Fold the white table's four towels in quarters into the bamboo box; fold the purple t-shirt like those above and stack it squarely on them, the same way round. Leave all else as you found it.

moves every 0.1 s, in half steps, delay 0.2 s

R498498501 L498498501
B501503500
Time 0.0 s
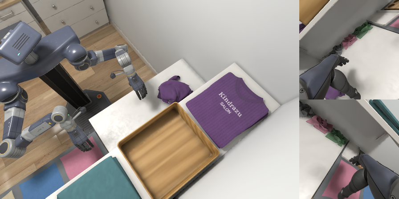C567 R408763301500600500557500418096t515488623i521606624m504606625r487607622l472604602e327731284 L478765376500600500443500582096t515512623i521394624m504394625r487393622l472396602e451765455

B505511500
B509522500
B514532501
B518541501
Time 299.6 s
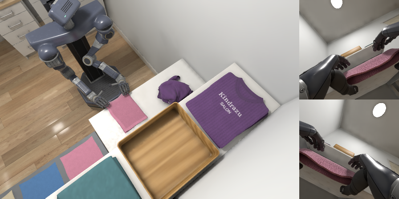C567 R424818370576503436503400498069t515505624i521590626m504588625r487588621l472590609e328833453 L453818391534504406499600504067t515494625i521411626m504412625r487412622l472410609e377816475

Rt500501500i500498500m500499500r500501500l500501500 Lt500491500i500506500m500505500r500504500l500504500
Rt500498500l500502500 Lt500504500i500499500m499500500r500497500l500498500
Rl500502500 Lm500499500
Lr500496500
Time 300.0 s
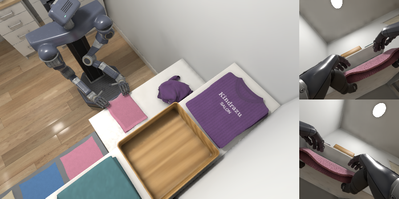C567 R424818371576503436503400498062t515510624i521587625m504587625r487586621l472589609e328833453 L453818391534504406499600504057t515488625i521415626m504415625r487416622l472415609e377816475

Ll500499500
L502498500
hold
hold
hold
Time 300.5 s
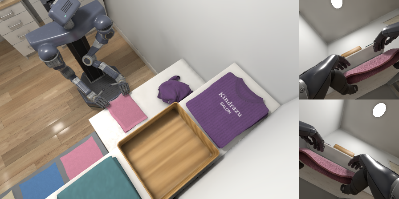C567 R424818371576503436503400498065t515507624i521587625m504587625r487588621l472589609e328833453 L453818391534504406499600504065t515493625i521413626m504413625r487412622l472411609e377816475

hold
R497498505t500504500i500499500m500499500r500494500l500494500 L497498505t500498500i500501500m500501500r500506500l500505500
R494496509t500510500i500496500m500498500 L494498509t500492500i500504500m500502500l500505500
R494496509t500502500i500499500m500499500 L493498511t500500499i500500499m500501500r500504500l500503499
R494498509t500507500i500495500m500497500r500496500l500498500 L493498511t500494500i500503500m500503500r500503500l500500498
R493496511500498498500t501514499i500492500m500494500l500498500 L491496510498502500500t500499500i500503500m500503500r500501500l500495498
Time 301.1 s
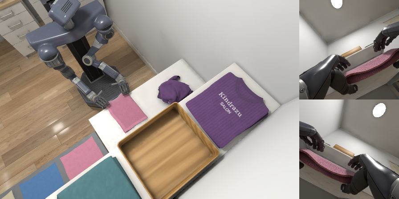C567 R423818371576503435503400498059t515512624i521585625m504586625r487583621l473583609e327833455 L452818392534504406499600504059t515489625i521415626m504414625r487417622l473418611e376816476

R493496511t501515498r500497500l500498500 L494496509t500495500m500501500r500503500l500501499
R494496507500500500500t500508499m500496500r500496500l500496500 L496498507t500489499i500507500m500503500r500503500l500504500e495494497
R497496505t500507499i500495499m500495499r500493500l500494500 L496498507t500496500i500505500m500505500r500504500
R496494507t500509499i500495499m500494499l500494500 L496498507i500505500l500503500
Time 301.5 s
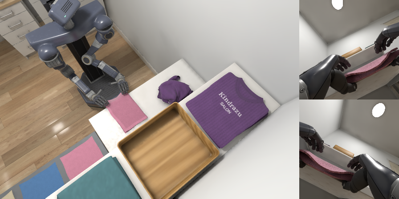C567 R422817373577503436502400497045t516520624i521578625m504581625r487580621l473581609e326832456 L451817393534503406499600503055t515487625i521418625m504416625r487419622l473415609e375816477

R496498507t500507499i500495499r500495500l500495500 L496498507t500499500i500505500m500505500r500505500l500505500
R497498505t500506499i500495500m500496500r500496500l500496500 L497498505m500505500
R497498505t499495502i500498501m500497501r500499500l500499500 L497498505t500496500i500505500m500505500r500505500l500505500
R496498507t499494502i500503501m500500501r500499500l500499500 L497498505t500497500m500505500
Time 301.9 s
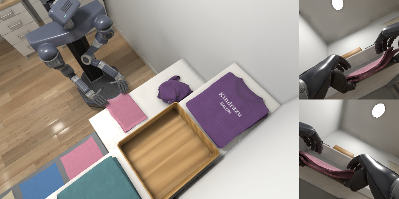C567 R421817374577503436502400498031t516528623i521572624m504575624r487573621l473575609e326832458 L450817395534503406499600503044t515482624i521424625m504422625r487423622l473421609e374815477

R496498507t500501500i500499500m500500501r500497500l500497500 L497498505t500497500m500501500r500505500l500505500
R497498505t500501500i500497500m500497500r500498500l500498500 L496496507t501490498i500506499m500503499r500505500l500505500
R497498505t500503500i500498500m500499500r500497500l500497500 L496496507t500496500i500505500m500505500r500505500l500505500
R496498507t501509498i500496499m500497499r500497500l500497500 L497498505t500497500i500504500
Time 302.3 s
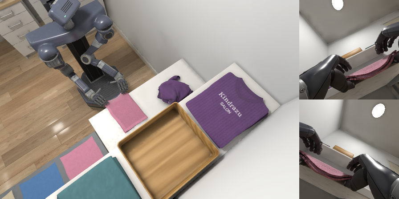C567 R421817375577503436502400497032t515525624i521572625m504573625r487570621l472572609e325832459 L450817395534503406499600503035t515478624i521429625m504427625r488429622l473427609e373814477

R496498507t500503500i500495500m500495500r500495500l500495500 L497498505t499499501i500503500m500504500r500505500l500505500
R497496505t500502500i500496500r500496500l500496500 L496498507t499498500i500504500m500505500
R497496505t499500501i500497500m500493500r500495500l500495500 L496498507t500497500i500504500m500505500r500505500l500505500
R496498507i500496500m500495500r500496500l500496500 L497498505t500496500i500504500m500505500
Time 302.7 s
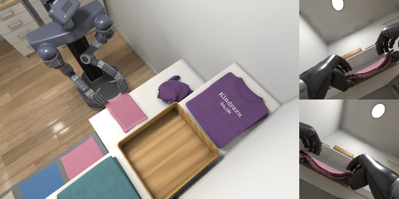C567 R420816376577504436502400497021t516532623i521566625m504569625r487566621l472568609e325831460 L449817396534503406499600503024t515473624i521434625m504432625r488434622l473432609e373814478

R496498507t500502500m500495500r500495500l500494500 L497498505i500504500m500505500r500505500l500505500
R497498505t500503500i500496500m500495500r500496500l500496500 L496498507t500496500i500504500m500505500
R497498505t500503500i500496500m500495500r500495500l500494500 L496496507t500496500i500504500m500505500r500506500l500505500
R496496507t500503500i500496500m500495500r500495500l500494500 L497496505t500496500i500505500m500505500r500506500l500505500
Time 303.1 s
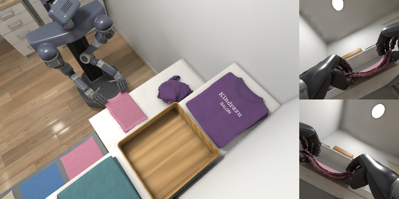C567 R419816377577504436503400498015t515532624i521562625m504562625r487560621l472562609e324831461 L448816397534503406499600503015t515469624i521439625m504438625r488440622l473438609e372813479

R496496507t500504500i500496500m500495500r500495500l500494500 L497498505t500496500i500505500m500505500r500506500l500505500
Rt500504500i500496500m500495500r500495500l500494500 Lt500496500i500505500m500505500r500506499l500505500
Rt500504500i500495500m500494500r500495500l500494500 Lt500495500i500506500m500506500r500506499l500505500
Rt500505500i500495500m500494499r500495500 Lt500494499i500506499m500506499l500505500
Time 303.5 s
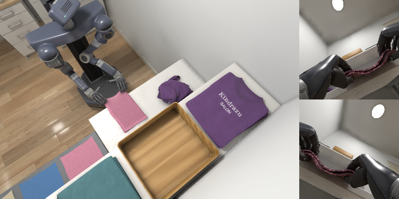C567 R418816378577504436503400498007t515535624i521557625m504556626r487554622l472555610e324830462 L447816398534503406499600503006t515465624i521444626m504444626r487447622l472444609e371813479

Rt500507500i500494500m500493499r500496500 Lt500492499i500508498m500507499l500504500
Rt500503499i500493499m500492499 Lt500490497m500504498
Rt500505498i500493498m501495498 Lt501481494i499511496m500506497
Rt501517495i499491497m501493496 Lt502472490i498515494m501509495
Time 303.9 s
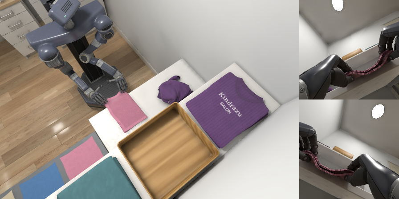C567 R418816378577503436502400498004t515535626i521555627m503553627r487548622l472549610e324830462 L447816399534503406499600503003t515466626i522447626m504448627r487453621l472451609e371813479

Rt502526492i499489496m501493496 Lt502472489
Rt503531489i499486494m501490495 Li497515494
hold
hold
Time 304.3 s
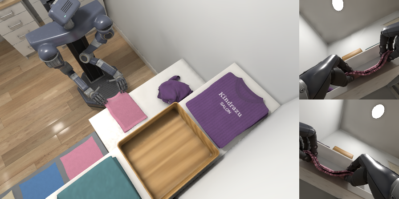C567 R418816378577503436502400498002t515535626i521552626m504553628r487547622l472549610e324830462 L447816399534503406499600503001t516464625i523448626m505447627r487453621l472451609e371813479

hold
hold
Le502508517
Le509518537
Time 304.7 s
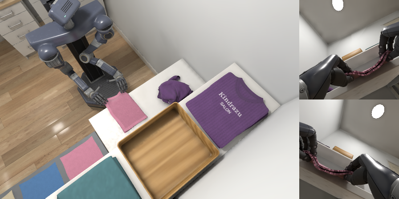C567 R418816378577503436502400498001t517536626i525552626m504553628r487547622l472549610e324830462 L447816399534503406499600503001t515465625i521449626m505448627r487453621l472451609e371813479

Le514522545
Le512518536
hold
L500498502
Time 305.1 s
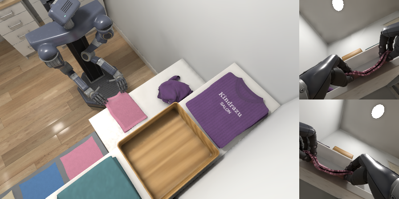C567 R418816378577503436502400498001t517536626i525552626m504553628r487547622l472549610e324830462 L447816399534503406499600503001t515465625i521449626m505448627r487453621l472451609e373816486

hold
hold
R502494499 L502492499
R506484493502500500500 L506484491502500500500
R513470482503500503500 L513472482505498503500
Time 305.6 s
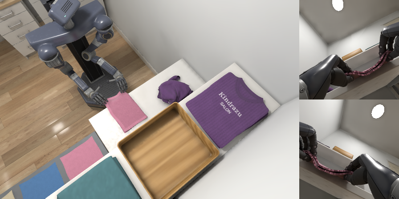C567 R418816378577504436502400497001t517536626i525552626m504553628r487547622l472549610e324830462 L447816399534503406499600503001t515465625i521449626m505448627r487453621l472451609e374817488

R518460476505500505500 L518460476505498503500
R522450468505500505500 L523450466505500503500
R526446463505500503500 L528444462507500506500e522514487
R529446458507500504500 L530444460507498506500e527518482
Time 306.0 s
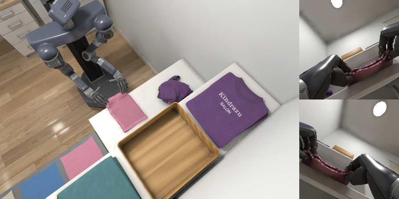C567 R421810374577507436504400495001t517536626i525552626m504553628r487547622l472549610e325831459 L450810395534506406497600506001t515465625i521449626m505448627r487453621l472451609e375818487

R529446458507500506500 L531446458507498506500e537524482
R529446458507502506500 L529446456507500504500e548526481
R529448456507502504500 L531446458507500504500e555526476
R527454459507500504500 L530454462507500506500e552520472
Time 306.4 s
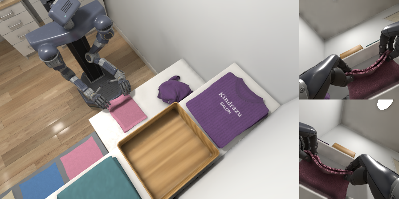C567 R429797364576514437509401489001t517536626i525552626m504553628r487547622l472549610e331835444 L458797384534514407492599512001t515465625i521449626m505448627r487453621l472451609e384824483

R525462465505500505500 L525462465505500503500
R518472478503500503500 L516472475503500503500
R509484488 L510484486
R501492494502500500500 L505490495
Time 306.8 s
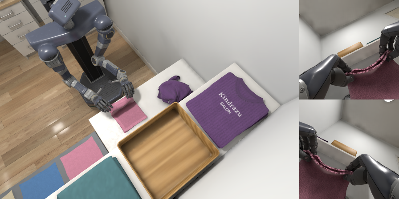C567 R434789356575519437512402485001t517536626i525551626m504553628r487547622l472549610e335835433 L463789376533519408490598517001t515465625i521449626m505448627r487453621l472451609e393827478

hold
hold
R500498502
hold
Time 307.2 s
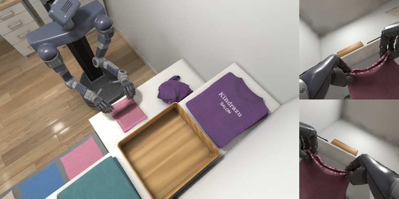C567 R436787354576521438513402483001t517536626i525551626m504553628r487547622l472549610e337835431 L465787374533520408489598517001t514465625i521449626m505448627r487453621l472451609e394827476

hold
hold
Le519512513
Le535520525
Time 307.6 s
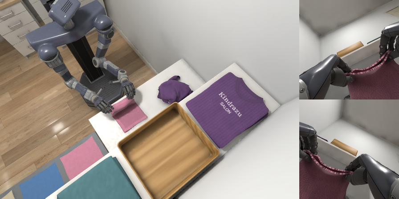C567 R436787354575520438513402483001t517536626i525551626m504553628r487547622l472549610e337835431 L465787374533520408489598517001t514465625i521449626m505448627r487453621l472451609e394827476

Le537520526
hold
Le513506507
L498498501
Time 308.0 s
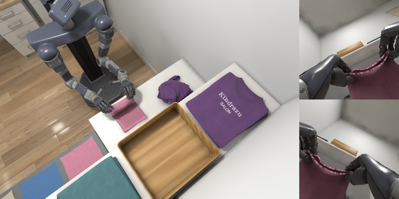C567 R436787354575520438513402483001t517536626i525551626m504553628r487547622l472549610e337835431 L465787374533520408489598517001t514465625i521449626m505448627r487453621l472451609e401831480

hold
hold
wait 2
R497498505 L497500503 B501500500
R496498509 L494500507 B503500500
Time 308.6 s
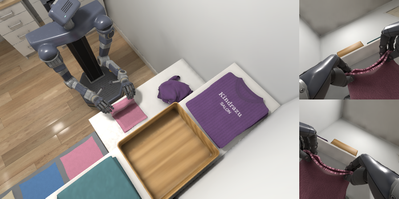C567 R436787354575520438513402483001t517536626i525551626m504553628r487547622l472549610e337835431 L465787374533520408489598517001t514465625i521449626m505448627r487453621l472451609e402831481

R494500509 L493498511 B505500500
R493500511 L493498513 B507500500
R490498516 L490498516 B509500500
R489498520 L487500518 B510500500
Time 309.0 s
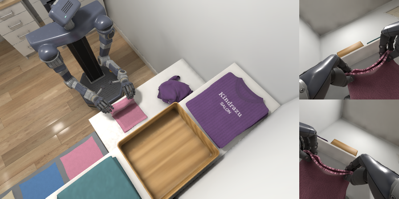C567 R435787354575520437513402483001t517536626i525551626m504553628r487547622l472549610e337835431 L465787374533520408489598517001t514465625i521449626m505448627r487453621l472451609e403831482

R487500519 L487500519 B511500500
R487498521 L487498521 B512500500
R485498521 L486498523 B513500500
R485498521 L484500523 B513500500
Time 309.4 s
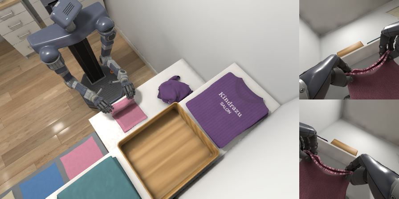C567 R436787354575520438513402483001t517536626i525551626m504553628r487547622l472549610e338835432 L465787374533520408489598517001t514465625i521449626m505448627r487453621l472451609e407833485

R484500523 L484500523 B513500500
R486498525 L484500523 B513500499
R486498523 L484498523 B513500499
R487500519 L487498519 B512500500
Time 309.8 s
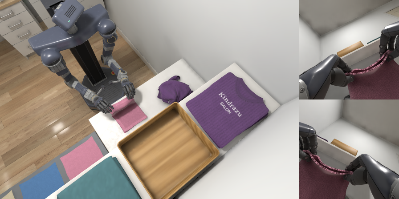C567 R436787354575521438513402483001t517536626i525551626m504553628r487547622l472549610e338835432 L465787374533520408489598517001t514465625i521449626m505448627r487453621l472451609e409833486

R487500518 L487500518 B511500500
R487498518 L487500518 B509500500
R490498516 L490498516 B508500500
R493498513 L492498515502500500500 B507500500
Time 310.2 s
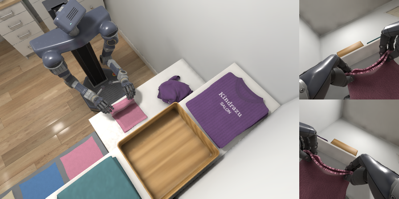C567 R436787354575520437513402483001t517536626i525551626m504553628r487547622l472549610e338835432 L465787374533520408489598517001t514465625i521449626m505448627r487453621l472451609e407831485

R494500509 L494500509e487494503 B505500500
R496500507 L497500505e484494498 B503500500
Le494498499
hold
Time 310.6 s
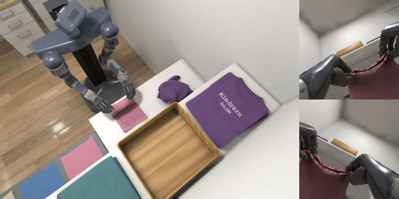C567 R436787353575521437513402483001t517536626i525551626m504553628r487547622l472549610e338834432 L465787374533521408488598518001t514465625i521449626m505448627r487453621l472451609e405830484

hold
hold
Le511504507
Le531510518
Le542514523
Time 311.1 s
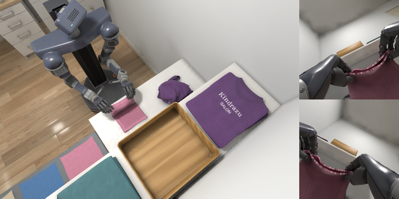C567 R436787354575520438513402483001t517536626i525551626m504553628r487547622l472549610e338834432 L465787374533521408488598518001t514465625i521449626m505448627r487453621l472451609e404830483

Le540512520
Le533510516
Le528508513
Le524506510
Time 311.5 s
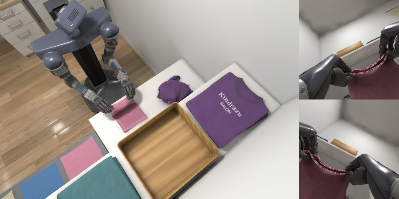C567 R436787354575520438513402483001t517536626i525551626m504553628r487547622l472549610e338834432 L465787374533521408488598518001t514465625i521449626m505448627r487453621l472451609e413832488

Le520504509
hold
Le509502504
hold
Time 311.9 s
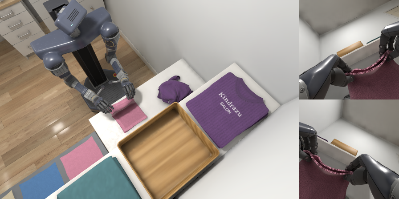C567 R436787354575520438513402483001t517536626i525551626m504553628r487547622l472549610e338834432 L465787374533521408488598518001t514465625i521449626m505448627r487453621l472451609e417833490

hold
hold
hold
hold
hold
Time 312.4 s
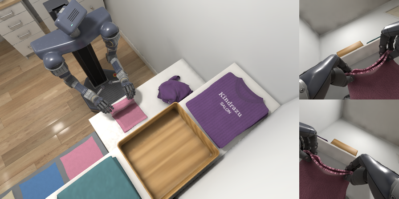C567 R436787354575520438513402483001t517536626i525551626m504553628r487547622l472549610e338834432 L465787374533521408488598518001t514465625i521449626m505448627r487453621l472451609e418833490

hold
Re508500508
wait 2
R501494502502500500500 L500496500502500500500
R502490499505500503500 L502490499505500503500
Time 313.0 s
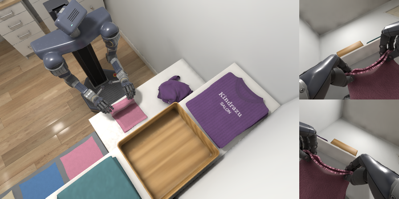C567 R436787354575520437513402483001t517536626i525551626m504553628r487547622l472549610e339834434 L465787374533521408488598518001t514465625i521449626m505448627r487453621l472451609e418834490

R503484495509500506500 L505484497509500506500
R505478495510500509500 L505478495510500509500
R508470494514498510500 L506470491514500510500
R509464490519498513500 L507462489520500511500
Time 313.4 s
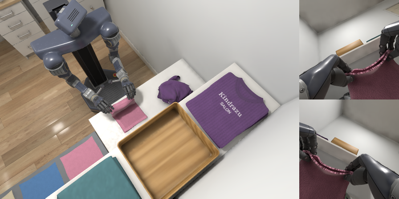C567 R436785353575526439516404478001t517536626i525551626m504553628r487547622l472549610e341834433 L466785373532526409485596523001t514465626i521449626m505448627r487453621l472451609e424834490

R508462485523500516500i495487495 L507458487521500513500
R507458481523502514500 L508456485523500516500e580492419
R508452483523502514500 L510454486525500516500
R510450486525500516500t502530489i497486494 L510452486525500516500
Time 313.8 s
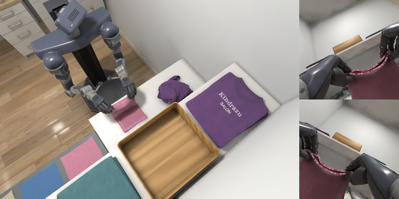C567 R439776349570545445527411463001t516536626i522551626m504552627r487547622l472549610e342833401 L468776370528545415474589538001t514465626i520449626m505448626r487453621l472451609e443835476

R511450488525500516500 L512452486525498516500
R509448488523500516500 L510450486525498516500
R510446486522500518500 L511448488523500516500
R510444486522500518500e550400415 L511446488523500516500
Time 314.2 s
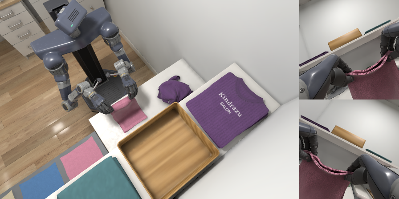C567 R441766346564562455537423448001t514537626i518553626m504552627r487547622l472549610e351817371 L470766366521563425463576553001t514465626i520450626m505448626r487453621l472451609e462824453

R510442486523500516500t503529488e547400433 L512442486525500514500
R510440486523500516500 L510440486525500514500e547396427
R510440486523500516500 L510438486523500516500e540396440
R510438486519500513500 L514436487519498513500e525402448
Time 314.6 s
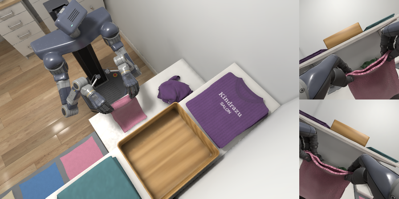C567 R443756343556575466546437437000t514537626i518552626m504552627r487547622l472549610e360800358 L472756364513576436456563565001t514466626i520450626m505449626r487453621l472451609e471809438

R510434484518500513500 L512434484518500513500e515406456
R511432482518502513500 L510432484518500513500e509406463
R513430482516502512500 L512430484516500510500e500406467
R513428482516500510500 L513428482516500510500e498404475
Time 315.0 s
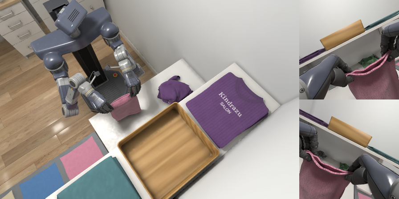C567 R445741340546587480552455427000t514536626i518552626m504551627r487547622l472549610e371774351 L474741360503587450449545574001t514466626i520450625m505449626r487453621l472451609e478781424

R513428482516500510500 L513430482516500510500e493402480
R510434486514500510500 L512434486514498510500
R507444489511500507500 L509444488510498509500
R504462491507500504500 L506460491507500506500
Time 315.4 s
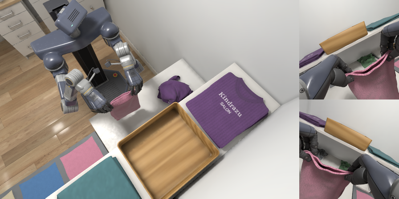C567 R448726336538592491556469423000t514536626i518552626m504551627r487547622l472549610e378755352 L477726356496592461446531578001t514466626i520450625m505449626r487453621l472451609e476760419

R503478495503500503500 L503478497503500503500
R500490498 L500490500502500500500
hold
L500498502
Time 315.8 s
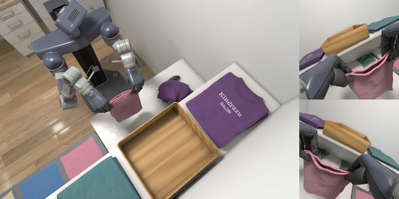C567 R449720335535593494556474422000t514536626i518552626m504551627r487547622l472549610e379748354 L478720355493593465445526580001t514466626i520450625m505449626r487453621l472451609e475752419

hold
hold
hold
hold
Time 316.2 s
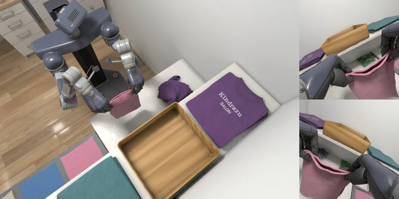C567 R449720335536593494556473422000t514536626i518552626m504551627r487547622l472549610e379748354 L478720355493593465445526580001t514466626i520450625m505449626r487453621l472451609e475752419

hold
hold
R500498502502500500500
hold
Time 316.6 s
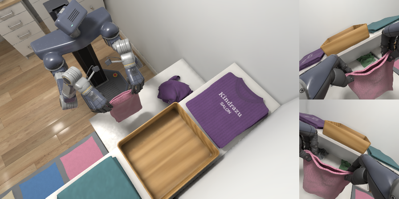C567 R449720335536593494556473422000t514536626i518552626m504551627r487547622l472549610e379748354 L478720355493593465445526580001t514466626i520450625m505449626r487453621l472451609e475752419

hold
hold
hold
R500496502 L500496502
